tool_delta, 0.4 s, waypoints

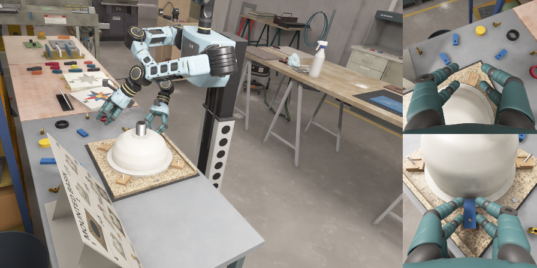R -129 651 1103, -14 74 -65, -98 1 22, 18, tips 19 -17 131, 19 17 131, -19 18 131, -19 -18 131. L -307 535 981, -61 79 -9, -14 0 99, 38, tips 18 27 131, 19 -27 131, -19 -27 131, -19 27 130. Base. Camera 712, 7 50 86, 99 -13 0

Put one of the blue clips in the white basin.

R495500505500500500501t500500500i500500500m500491497r500510497 L500500500500500500499t500500500i500500500m500500500r500500500
